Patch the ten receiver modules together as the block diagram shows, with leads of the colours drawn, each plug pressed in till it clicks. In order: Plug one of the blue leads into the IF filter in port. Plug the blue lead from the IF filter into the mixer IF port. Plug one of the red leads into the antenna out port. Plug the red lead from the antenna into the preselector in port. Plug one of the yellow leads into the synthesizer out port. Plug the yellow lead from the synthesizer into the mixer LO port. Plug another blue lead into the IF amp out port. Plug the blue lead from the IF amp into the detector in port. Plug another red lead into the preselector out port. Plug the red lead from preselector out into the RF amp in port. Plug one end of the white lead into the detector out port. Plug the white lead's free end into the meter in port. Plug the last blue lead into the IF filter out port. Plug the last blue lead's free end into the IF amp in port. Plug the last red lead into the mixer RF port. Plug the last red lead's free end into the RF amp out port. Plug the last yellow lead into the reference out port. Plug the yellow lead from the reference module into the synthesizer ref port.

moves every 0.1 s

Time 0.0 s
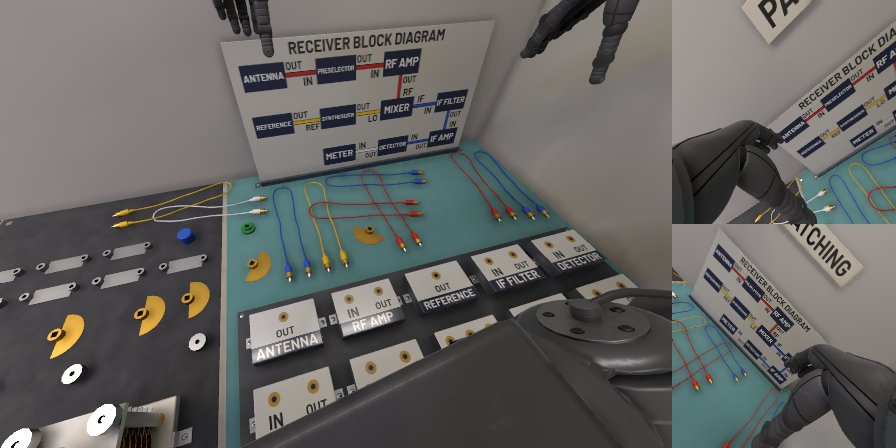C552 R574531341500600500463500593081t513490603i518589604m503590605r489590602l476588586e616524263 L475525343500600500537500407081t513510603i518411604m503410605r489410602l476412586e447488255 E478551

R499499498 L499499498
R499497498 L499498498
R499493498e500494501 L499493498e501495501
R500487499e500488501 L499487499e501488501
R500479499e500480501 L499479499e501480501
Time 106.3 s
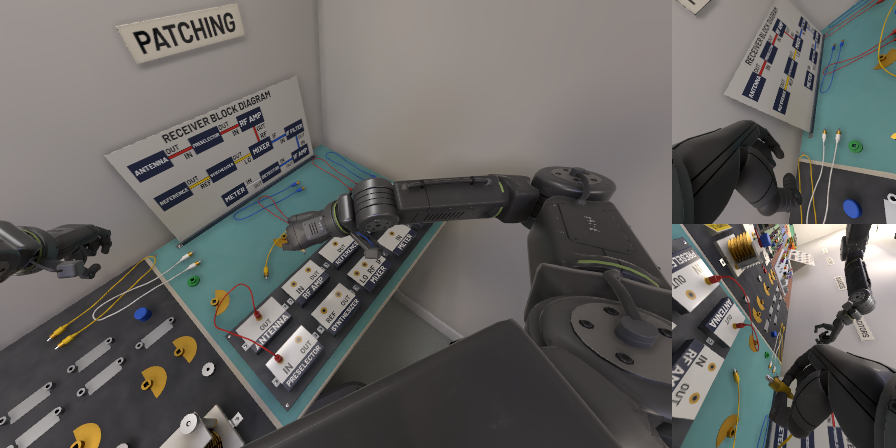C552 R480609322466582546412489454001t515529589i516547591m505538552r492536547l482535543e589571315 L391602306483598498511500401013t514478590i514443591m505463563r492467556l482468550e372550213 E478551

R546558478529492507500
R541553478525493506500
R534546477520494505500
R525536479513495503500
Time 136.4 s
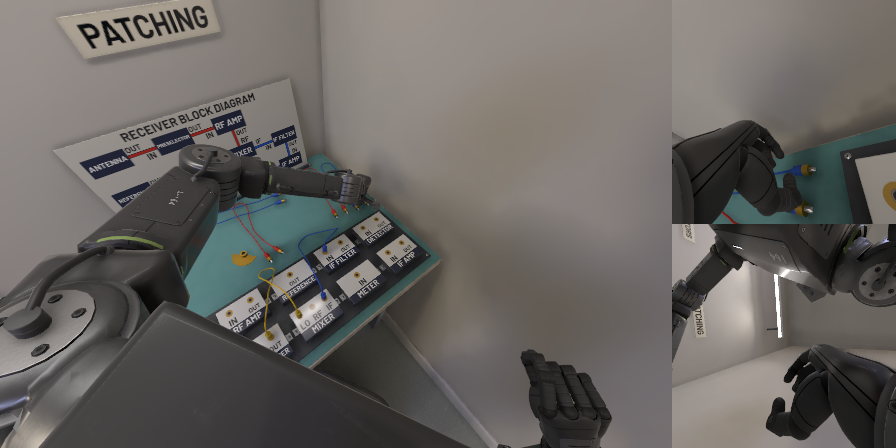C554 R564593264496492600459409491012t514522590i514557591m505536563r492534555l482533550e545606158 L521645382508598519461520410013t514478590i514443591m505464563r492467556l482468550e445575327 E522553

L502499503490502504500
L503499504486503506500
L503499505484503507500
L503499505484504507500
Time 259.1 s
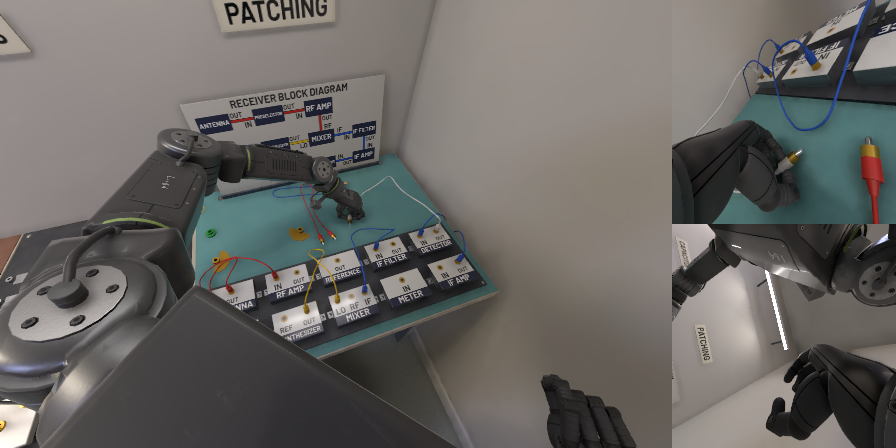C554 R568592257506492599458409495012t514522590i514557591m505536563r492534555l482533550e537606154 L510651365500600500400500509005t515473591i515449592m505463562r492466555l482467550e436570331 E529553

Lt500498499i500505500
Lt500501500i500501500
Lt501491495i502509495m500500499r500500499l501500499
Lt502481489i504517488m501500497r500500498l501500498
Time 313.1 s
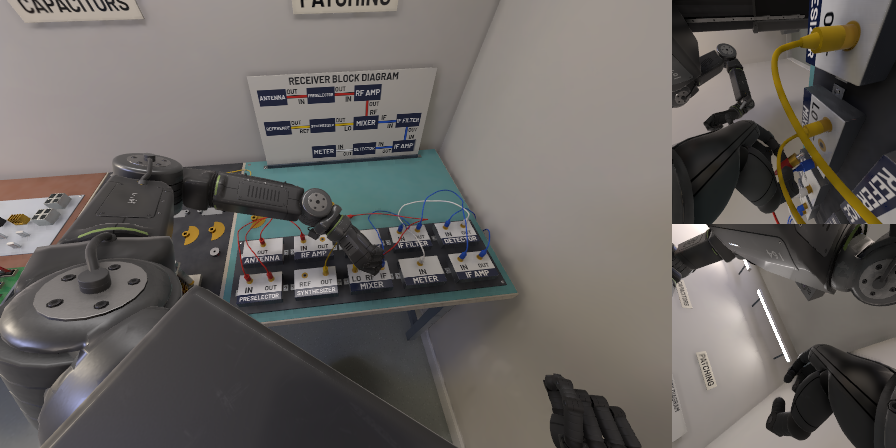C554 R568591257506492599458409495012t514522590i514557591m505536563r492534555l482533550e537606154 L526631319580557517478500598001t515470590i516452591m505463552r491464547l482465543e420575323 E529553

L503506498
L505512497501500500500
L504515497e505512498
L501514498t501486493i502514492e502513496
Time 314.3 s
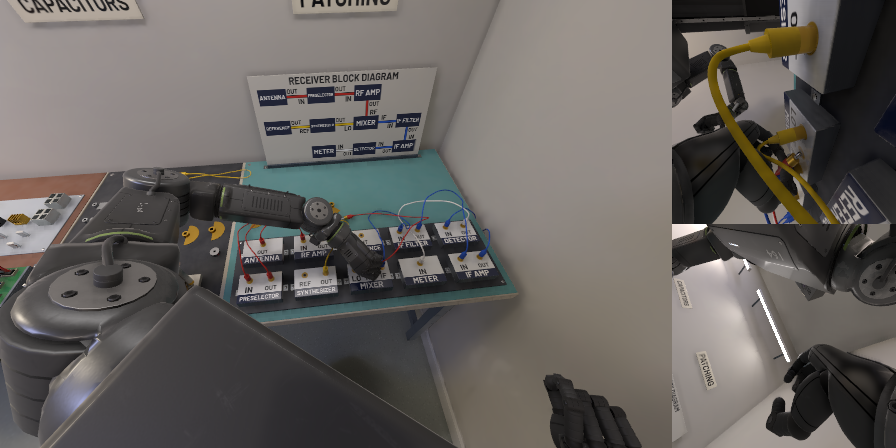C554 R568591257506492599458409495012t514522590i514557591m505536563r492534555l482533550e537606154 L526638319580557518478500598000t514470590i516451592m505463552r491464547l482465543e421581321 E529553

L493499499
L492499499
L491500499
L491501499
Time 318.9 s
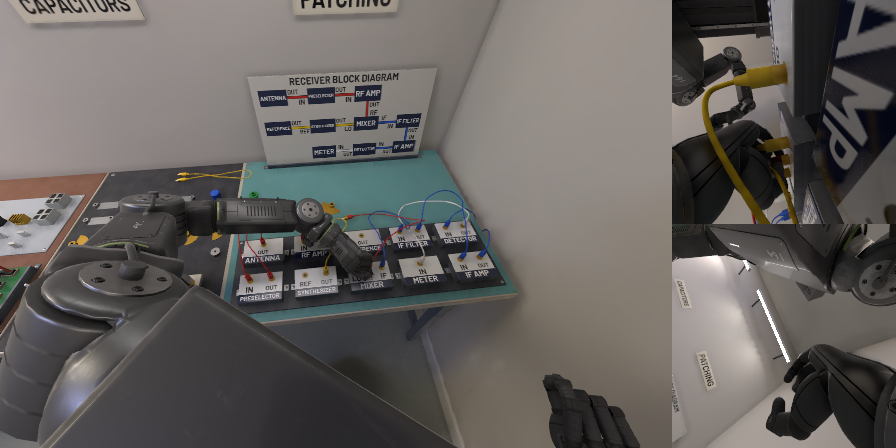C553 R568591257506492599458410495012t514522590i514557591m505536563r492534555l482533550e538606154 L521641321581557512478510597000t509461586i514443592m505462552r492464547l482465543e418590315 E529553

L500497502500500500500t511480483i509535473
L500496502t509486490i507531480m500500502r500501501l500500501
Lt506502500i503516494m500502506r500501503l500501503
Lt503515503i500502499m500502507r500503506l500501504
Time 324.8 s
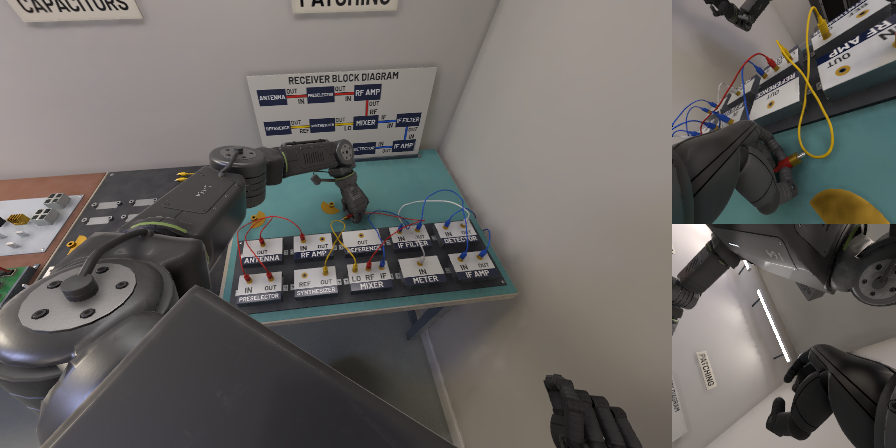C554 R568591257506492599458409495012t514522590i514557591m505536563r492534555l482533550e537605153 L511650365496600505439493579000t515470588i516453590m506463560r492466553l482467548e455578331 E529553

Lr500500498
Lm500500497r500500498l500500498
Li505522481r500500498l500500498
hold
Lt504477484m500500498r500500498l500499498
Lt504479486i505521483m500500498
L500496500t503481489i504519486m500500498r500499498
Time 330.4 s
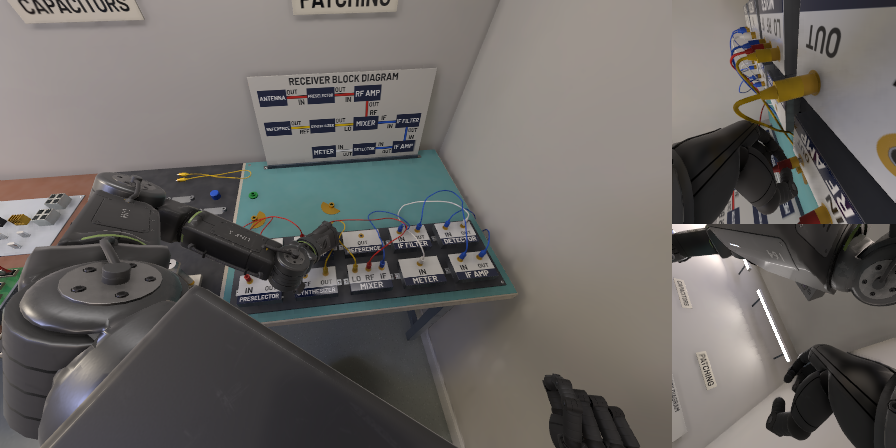C554 R568591257506492599458409495012t514522590i514557591m505536563r492534555l482533550e537606154 L490638342476557579404500471001t514471590i515453592m506462553r491464547l482464543e411580315 E529553

hold
L499502498500500499500t504478486i505522483m500500501l500501500
L498503499501501497500t506471476i508528472
L497505499501501495500t506471475i508528471
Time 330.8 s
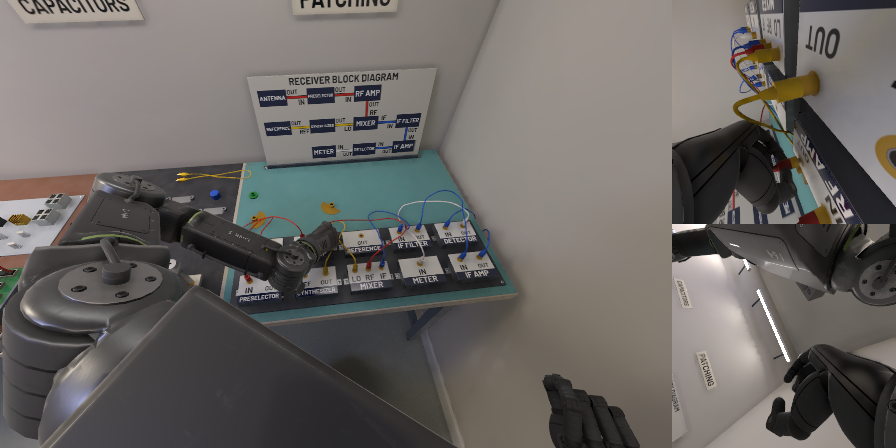C554 R568591257506492599458409495012t514522590i514557591m505536563r492534555l482533550e537606154 L490638342477557579404502471000t514470590i515452592m506462553r491464547l481465543e411580315 E529553

L496506499501501494500
L497508500t507472476m500500499
L497509500
L498509500500500499500
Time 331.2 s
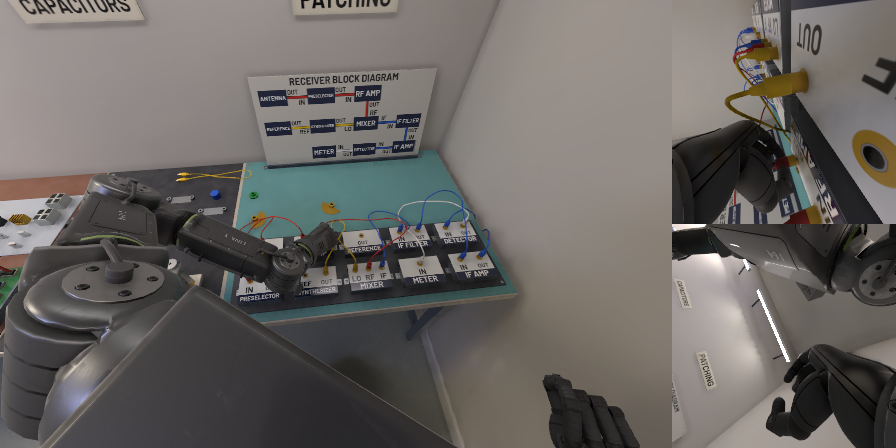C553 R568591257506492599458409495012t514522590i514557591m505536563r492534555l482533550e538606154 L489639343481557580404507472000t512467589i515450591m506462553r491464547l481465543e410580314 E529553

L498507498
L498507498
hold
L498507499
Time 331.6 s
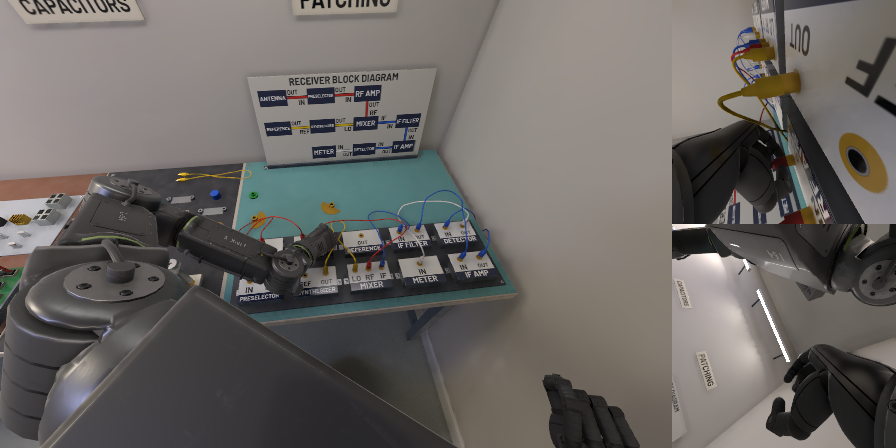C553 R568591257506492599458409495012t514522590i514557591m505536563r492534555l482533550e537606154 L489640343481557580404508472000t511465588i515449591m506462553r491464547l481465543e409580314 E529553

L498506499
hold
Lt509476479
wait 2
L500501501
L501497502500500500500t509477480i508531475
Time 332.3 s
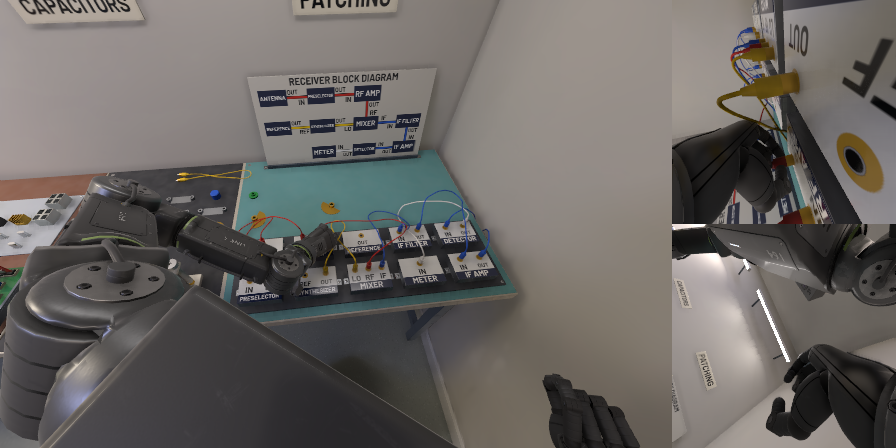C553 R568591257506492599458409495012t514522590i514557591m505536563r492534555l482533550e537606154 L489640343481557580404508472000t511465588i515448591m506462552r491464547l481465543e409580314 E529553

L501497503t507483487i506526482m500500502r500501501l501500501
Lt504497499i502510495m500501506r500503503l501501503
Lt502510502i499496500m500502507r500502507l500501504
L500499501t502512503i499493500m500501507l500501503
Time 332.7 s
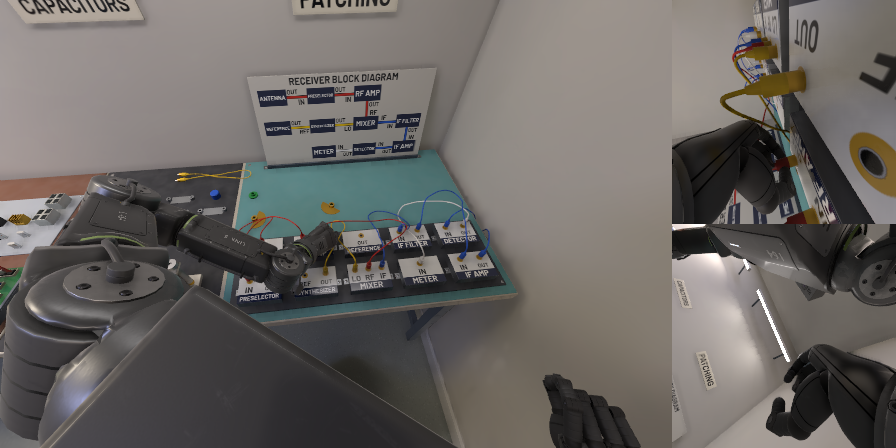C553 R568591257506492599458409495012t514522590i514557591m505536563r492534555l482533550e537606154 L489639343482557580404509472001t513470589i515449591m506464557r492466551l482466546e409580314 E529553

Lt502512503i499492501m500501504r500500505
Lt500505501i499496501m499500503r500500503l500500501
Lt500500499i500499500m499499503l500500501
Li500501500m500499504l500500501
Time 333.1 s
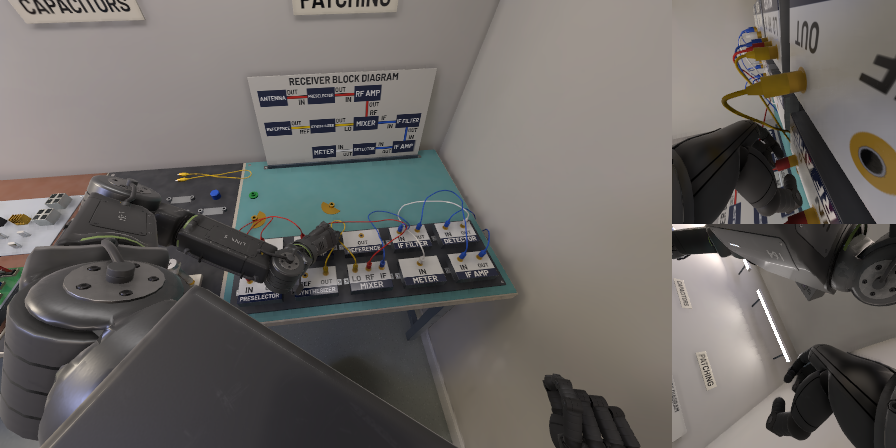C553 R568591257506492599458409495012t514522590i514557591m505536563r492534555l482533550e537606154 L489639343482557580404509472013t514479591i514442592m505464560r492466556l482467548e409580314 E529553

L500500500m500499504l501500501
L500499500500500500500m500498504l501500501
L501496498m500498504l500500501
L501492495l500500501
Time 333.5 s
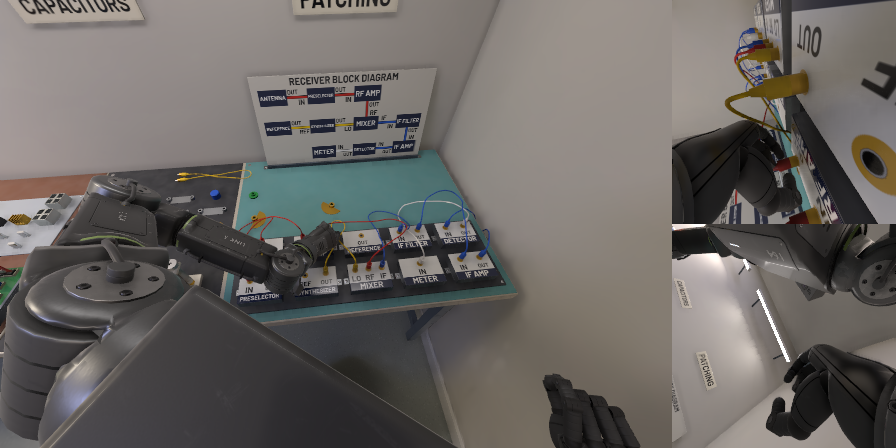C553 R568591257506492599458409495012t514522590i514557591m505536563r492534555l482533550e537606154 L489639342482557580404509472013t514478590i514443592m505463564r492466556l482467549e409580314 E529553

L502483490498499499500r500500499
L504473490495497499500m499500500
L512459504490494498500m500500498e504483511
L519446522484490496500e509476517
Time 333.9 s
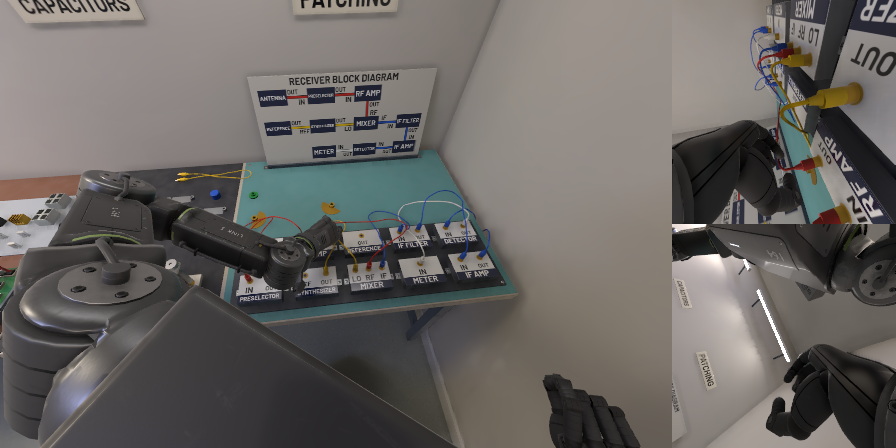C553 R568591257506492599458409495012t514522590i514557591m505536563r492534555l482533550e538606154 L491629341479563575406508467013t514478590i514443592m505463564r492466555l482467549e409578315 E529553

L516437531477485493500m500501498e507466518
L507434529472482489500
L493438519470480485500
L484447513471479482500
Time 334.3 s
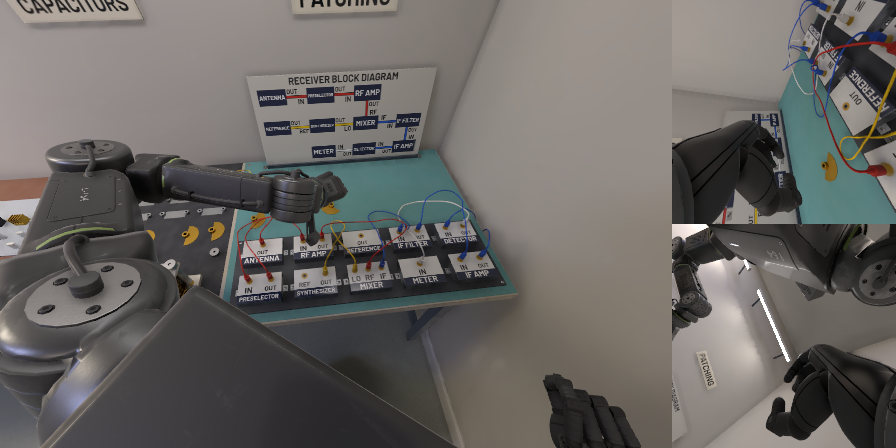C554 R568591257507492599458409495012t514522590i514557591m505536563r492534555l482533550e537606153 L493609349476584548415506447012t514478590i514443592m505464562r492466555l482467549e409566318 E529553

L483460522472480483500
L487471535474482485500
L494481538478486488500
L498487531484490491500
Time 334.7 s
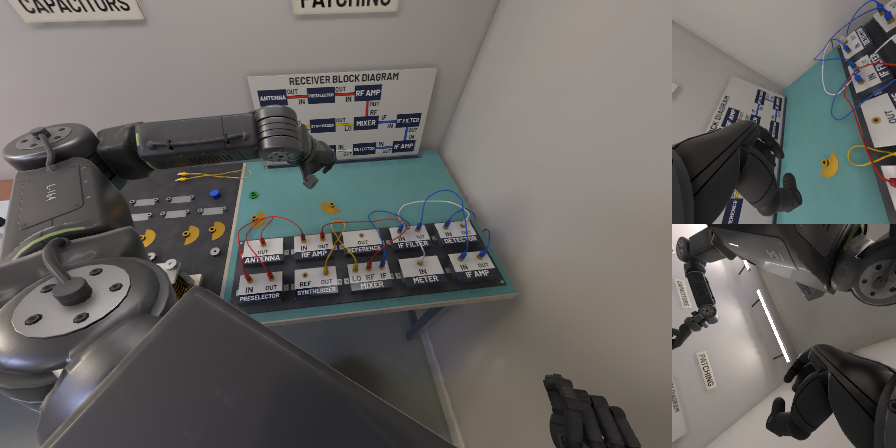C554 R568591257506492599458409495012t514522590i514557591m505536563r492534555l482533550e538606154 L489600359485597518428502430012t514478590i514443592m505464562r492466555l482467549e406559317 E529553

L500493518491494494500
hold
hold
hold
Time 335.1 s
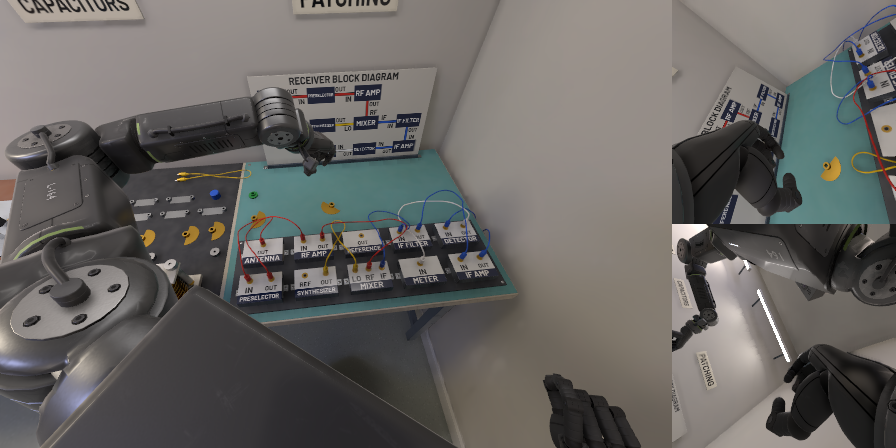C554 R568591257506492599458409495012t514522590i514557591m505536563r492534555l482533550e538606154 L489599362488599512431500428012t514478590i514443592m505464562r492466555l482467549e406559317 E529553

hold
hold
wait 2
B499504506
B497510518
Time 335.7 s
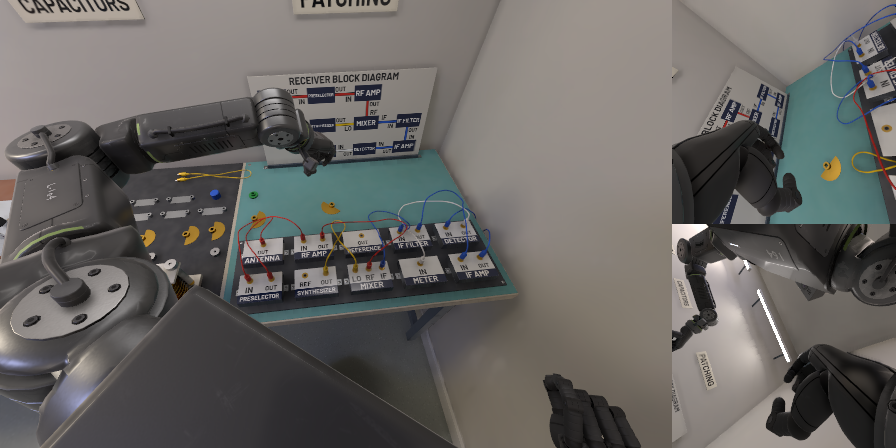C554 R568591257506492599458409495012t514522590i514557591m505536563r492534555l482533550e537606154 L489599362488599512431500428012t514478590i514443592m505464562r492466555l482467549e406559317 E529553

B494517531
B492524543
B490530554
B487535564
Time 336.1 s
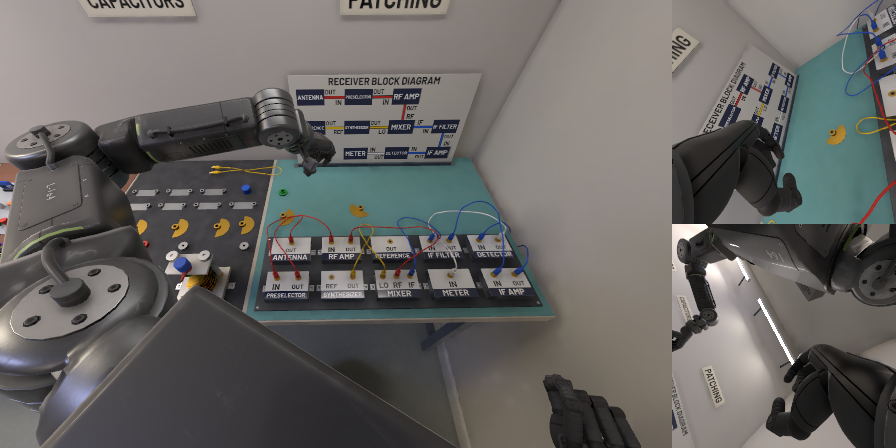C553 R567591257506492599458409495012t514522590i514557591m505536563r492534555l482533550e536605155 L489599362488598512431500427012t514478590i514443592m505464562r492466555l482467549e401559316 E529553

B485539572
B484542577
B484544580
B483544581
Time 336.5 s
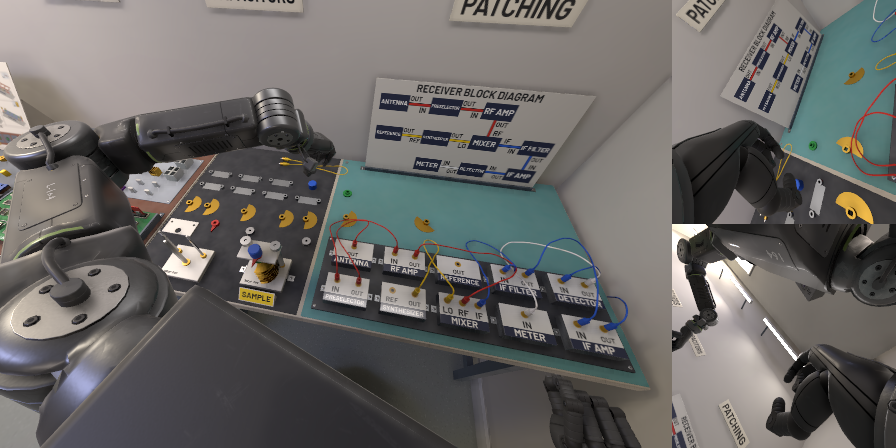C554 R568591257506492599458409495012t514522590i514557591m505536563r492534555l482533550e537605153 L489599362488599512431501428012t514478590i514443592m505464562r492466555l482467549e406559317 E529553

B484543579
B484541576
B486539570
B488535563
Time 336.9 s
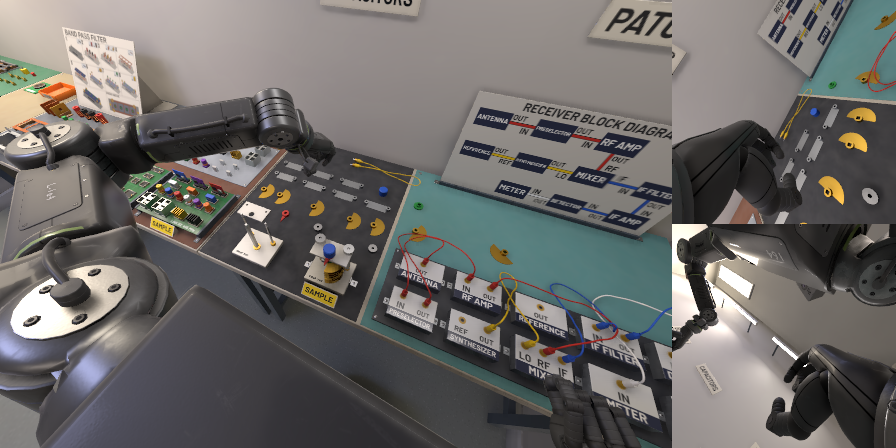C554 R568591257506492599458410495012t514522590i514557591m505536563r492534555l482533550e538606153 L489599362488599512431501428012t514478590i514443592m505464562r492466555l482467549e407559317 E529553

B490529552
B492522541
B494516529
B497509516
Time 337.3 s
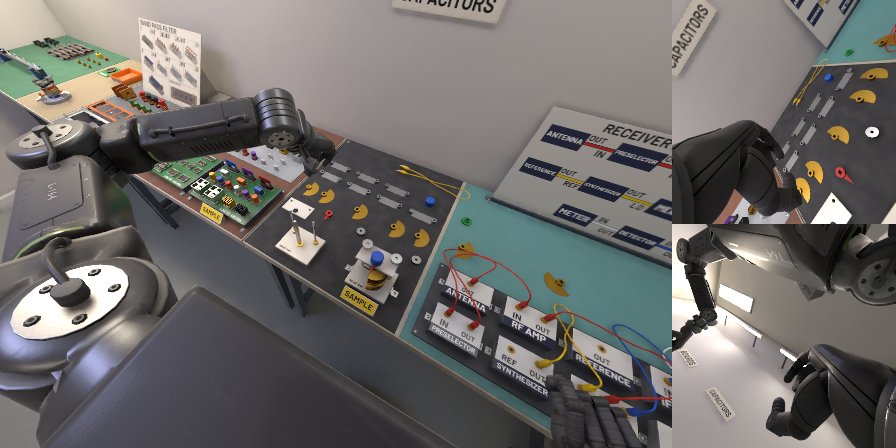C554 R568591257507492599458410495012t514522590i514557591m505536563r492534555l482533550e539606153 L490599362488599512431501428012t514478590i514443592m505464562r492466555l482467549e408559317 E529553

hold
hold
hold
hold
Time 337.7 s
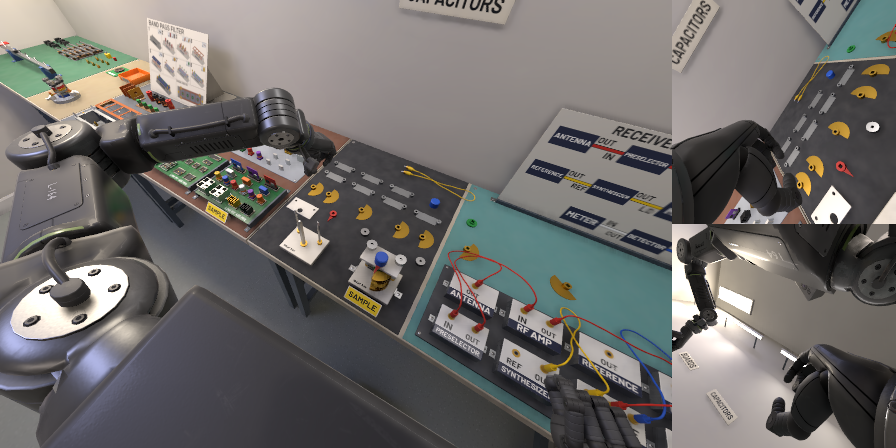C554 R568591257506492599458409495012t514522590i514557591m505536563r492534555l482533550e537606154 L489599362488599512431501428012t514478590i514443592m505464562r492466555l482467549e406559317 E529553

hold
hold
hold
hold
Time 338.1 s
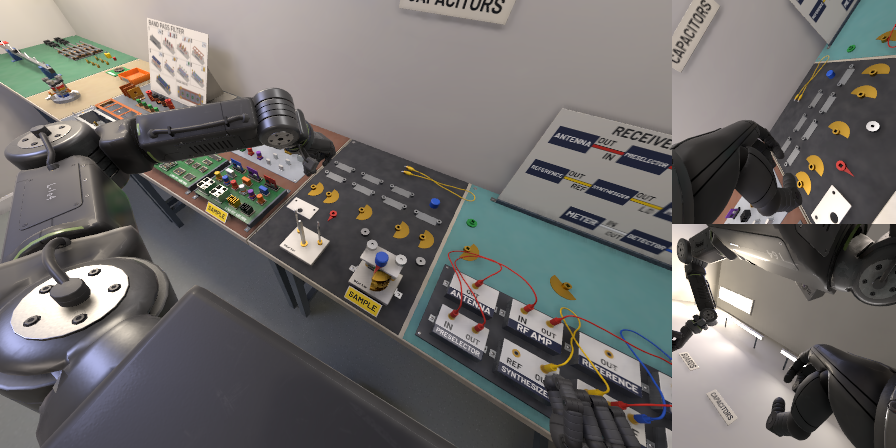C554 R568591257506492599458409495012t514522590i514557591m505536563r492534555l482533550e538606154 L489599362488599512431501428012t514478590i514443592m505464562r492466555l482467549e406559317 E529553

E498500
E482500
E453500
E418500
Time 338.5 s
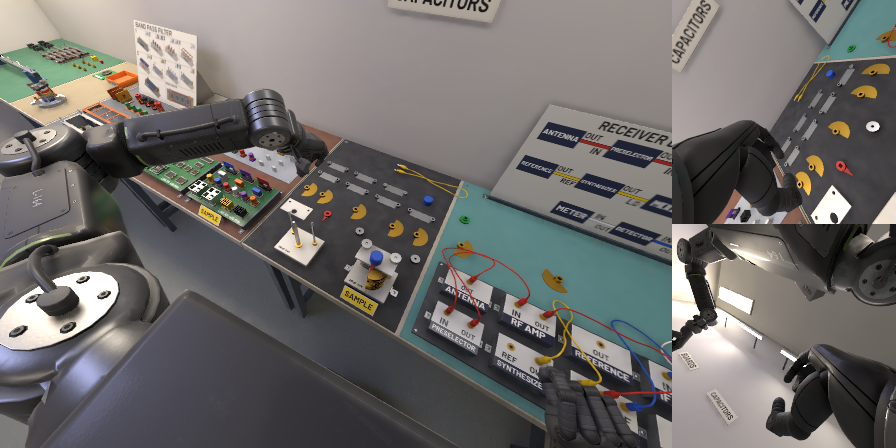C554 R566591261501492600458409493012t514522590i514557591m505536563r492534555l482533550e542606156 L481599361487599511436501424012t514478590i514443592m505464562r492466555l482467549e401559311 E525553

E392500
E384500
E395500
E425500
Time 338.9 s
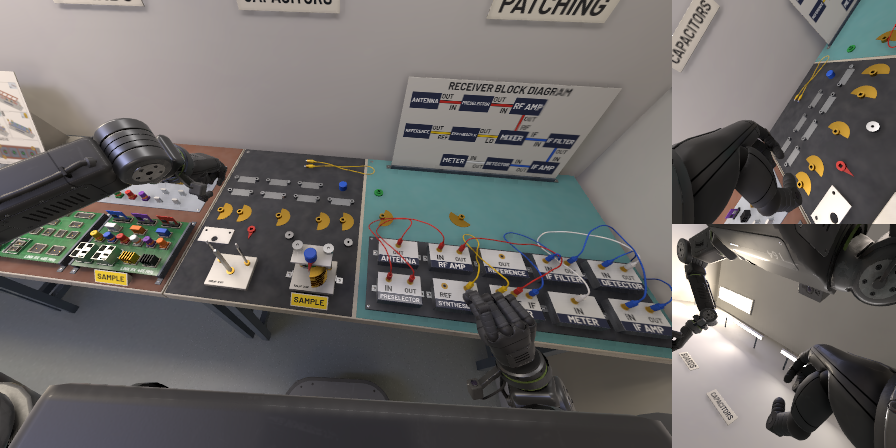C554 R546591286457492590465409476012t514522590i514557591m505536563r492534555l482533550e570606181 L426599340484599505475501403012t514478590i514443592m505464562r492466555l482467549e375559261 E500553

hold
hold
hold
hold
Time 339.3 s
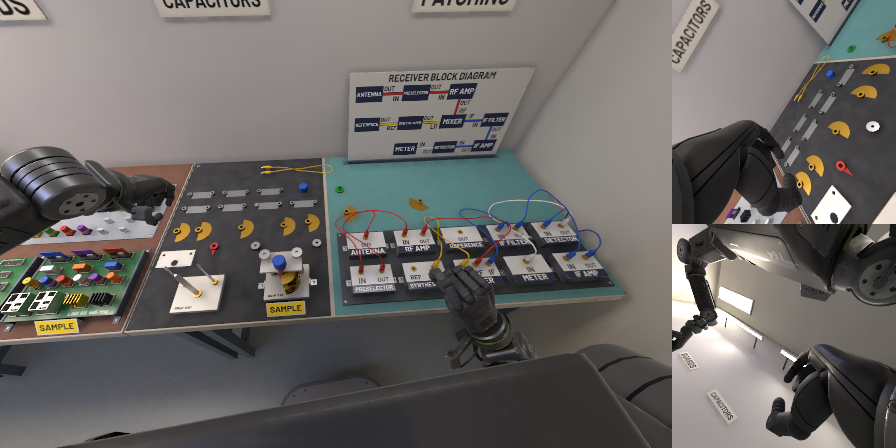C554 R537591293445492583469409471012t514522590i514557591m505536563r492534555l482533550e576606192 L411599328483599502489501401012t514478590i514443592m505464562r492466555l482467549e372559242 E491553

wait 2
R498499499500498500500
R485496500500489501500e502510513
R470492502500479502500e503521527
R458490502499470501500e501530540
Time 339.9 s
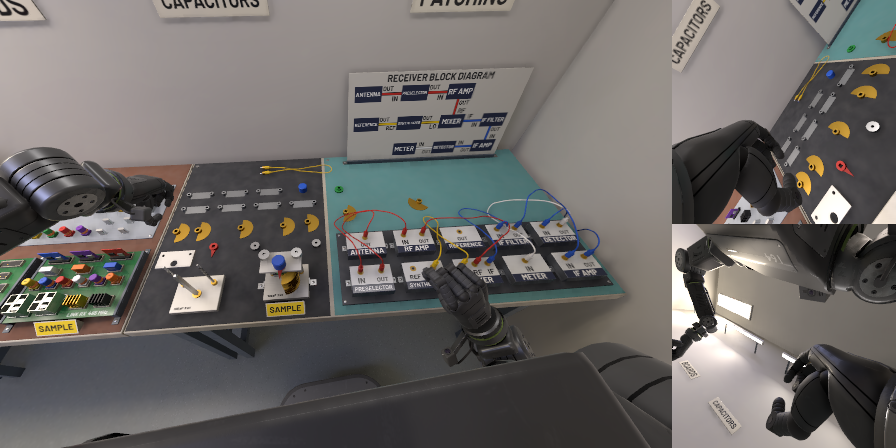C553 R534591293440492580472409469012t514522590i514557591m505536563r492534555l482533550e576608196 L411599328483599502489501401012t514478590i514443592m505464562r492466555l482467549e372559243 E491553

R453489501498465499500e507531549
R452490497498463495500
R453491493497462491500
R456495489496462486500
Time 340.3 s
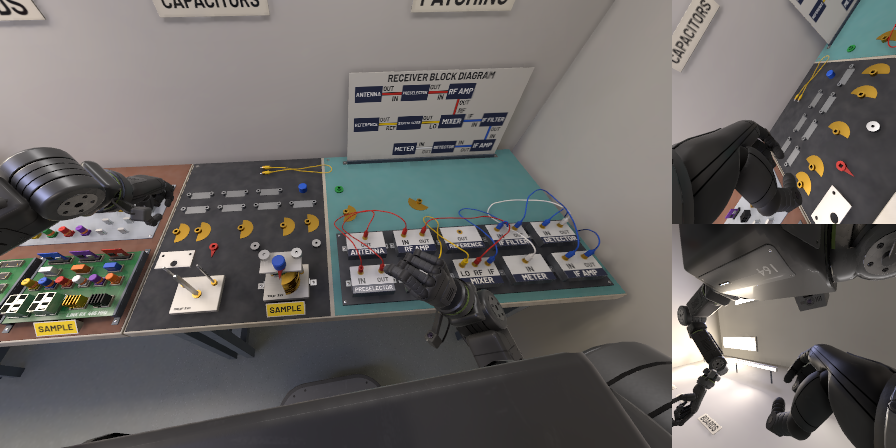C554 R518587292414494551484409462012t514522590i514557591m505536563r492534555l482533550e581617213 L411599328483599502489501401012t514478590i514443592m505464562r492466555l482467549e372559242 E491553

R459499488495463481500
R464504487495465476500e541494582
R469508488495468471500
R476514490494472466500
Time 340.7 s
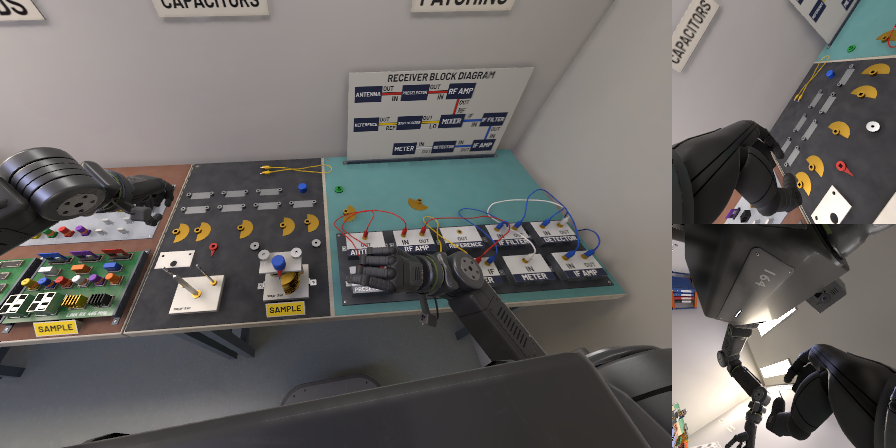C554 R502588286402519508479411459012t514522590i514557591m505536563r492534555l482533550e593617238 L411599328483599502489501401012t514478590i514443592m505464562r492466555l482467549e372559242 E491553

R483519495494478462500
R491524501494484459500
R499526508494491456500
R508527516495498454500
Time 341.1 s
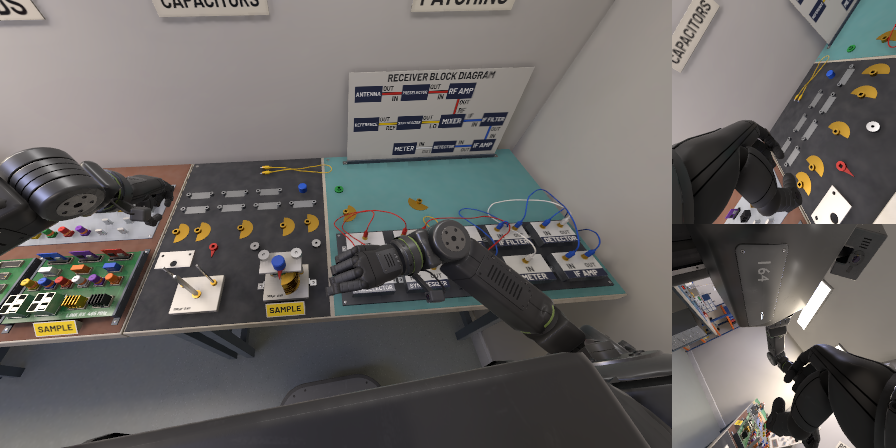C554 R498597285421559485451424458012t514522590i514557591m505536563r492534555l482533550e601608262 L411599328483599502489501401012t514478590i514443592m505464562r492466555l482467549e372559242 E491553

R516526524495505453500
R525523533497514454500
R532520541498521455500e516456532
R539515551500530459500e518455523
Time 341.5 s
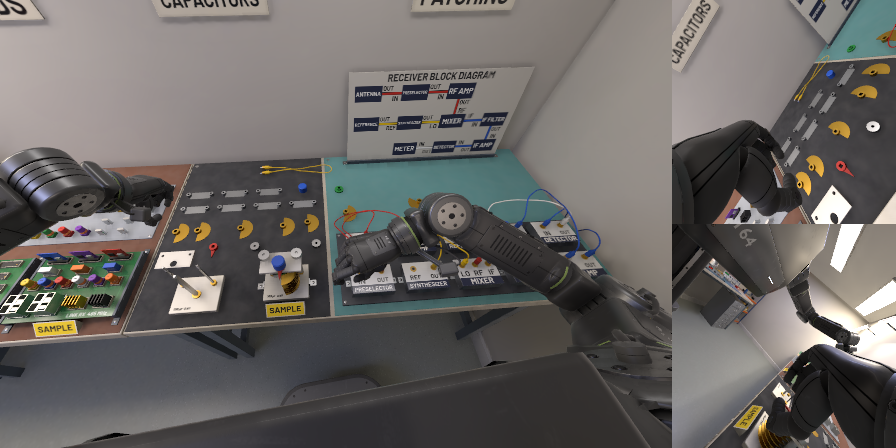C554 R506606295460591487415458468012t514522590i514557591m505536563r492534555l482533550e605595277 L411599328483599502489501401012t514478590i514443592m505464562r492466555l482467549e372559242 E491553

R545511560503538464500
R550506570506547471500
R554501579509554478500
R558495586512561487500
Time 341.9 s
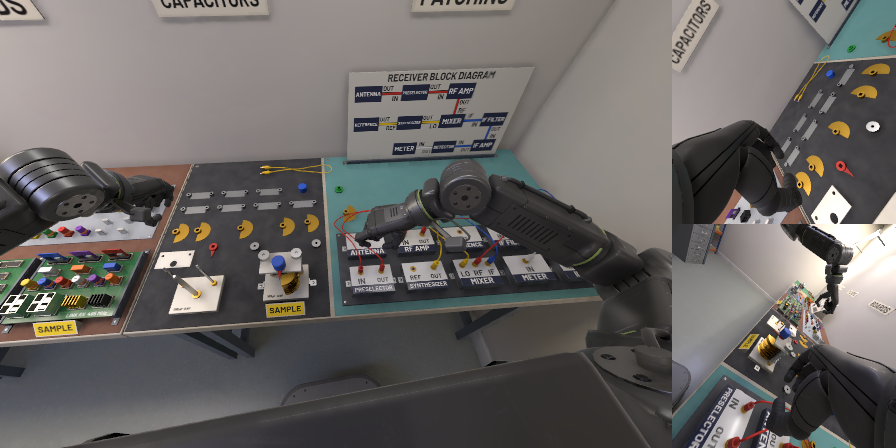C554 R520610314490600500401490506012t514522590i514557591m505536563r492534555l482533550e612582279 L411599328483599502489501401012t514478590i514443592m505464562r492466555l482467549e372559242 E491553

R561490589515565494500
R564484590517568502500
R565481587520570509500
R567477581522569516500
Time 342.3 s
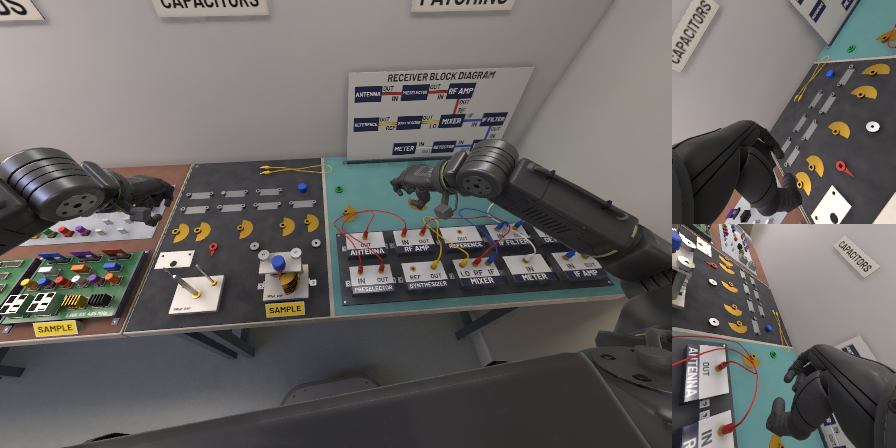C554 R543606348504598519437488577012t514522590i514557591m505536563r492534555l482533550e615579277 L411599328483599502489501401012t514478590i514443592m505464562r492466555l482467549e372559242 E491553

R563476573523565520500
R545485557520549518500
R522497541516532513500
R506506526511517507500
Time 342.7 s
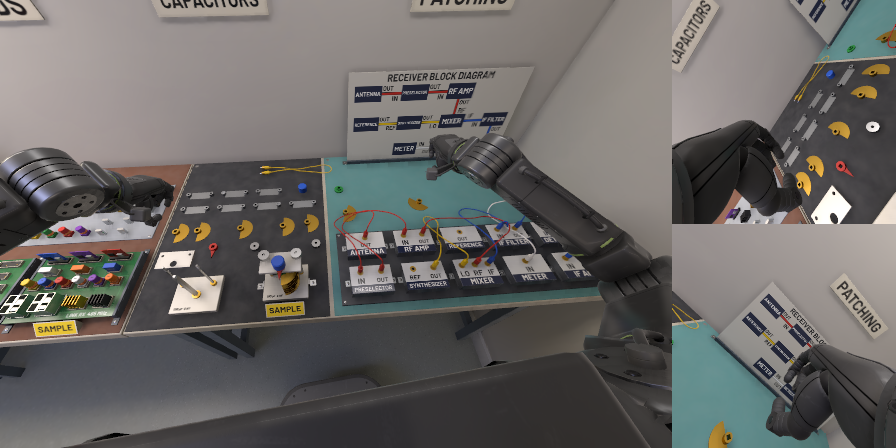C554 R559600370502592538496462592012t514522590i514557591m505536563r492534555l482533550e611586278 L411599328483599502489501401012t514478590i514443592m505464562r492466555l482467549e372559242 E491553

R499507516507509504500
R498505507
hold
hold
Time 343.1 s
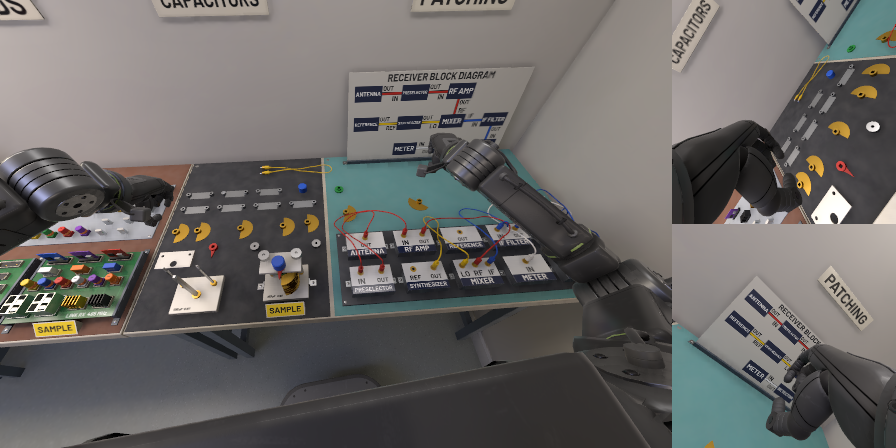C554 R559602374502590543504456590012t514522590i514557591m505536563r492534555l482533550e607590279 L411599328483599502489501401012t514478590i514443592m505464562r492466555l482467549e372559241 E491553

hold
R500500499
hold
B501500503
B503499512
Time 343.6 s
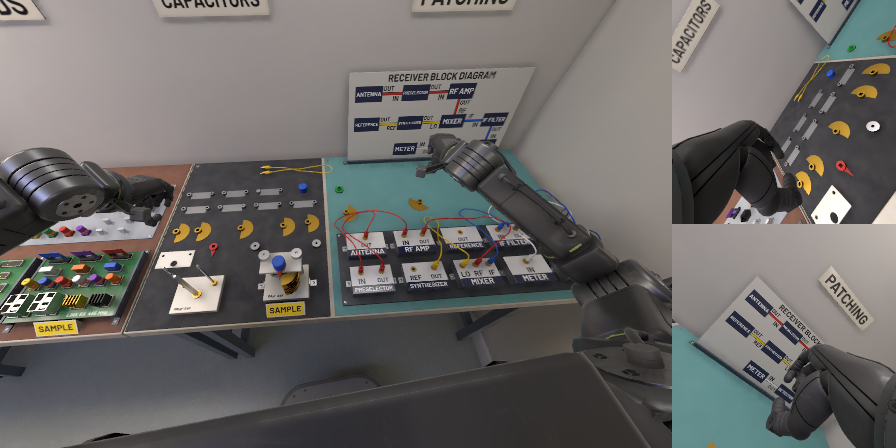C554 R559602374502590544504456590012t514522590i514557591m505536563r492534555l482533550e607590279 L411599328483599502489501401012t514478590i514443592m505464562r492466555l482467549e372559242 E491553

B507499525
B510499539
B514499551
B516498562
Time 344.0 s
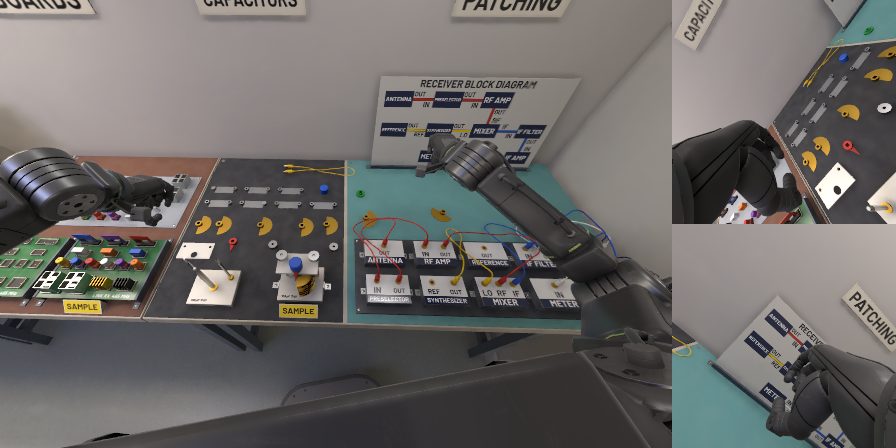C554 R559602374502590544504456590012t514522590i514557591m505536563r492534555l482533550e608590276 L411599328483599502489501401012t514478590i514443592m505464562r492466555l482467549e372559244 E491553

B519498570
B520498575
B521498578
B521498579
